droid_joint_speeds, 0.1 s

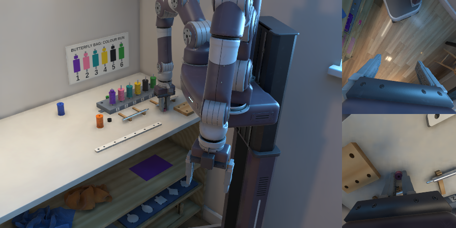R joints 73 48 51 87 2 -7 -3, 137 -449 819, 0 0 -100, 95 30 0, 20. L joints 60 9 34 125 0 12 -1, 182 402 1039, 0 -1 -100, -87 50 0, 94. Torso joints 848. Base. Camera 471 1184 1704, -19 -85 -48, -98 20 4

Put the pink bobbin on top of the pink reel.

[-0.35, -0.35, -0.23, 0.23, 0.25, 0.35, -0.24, 0.87, -0.01, 0.00, 0.00, 0.00, -0.01, 0.00, 0.02, 0.00, 0.000, 0.000, 0.000, 0.00]
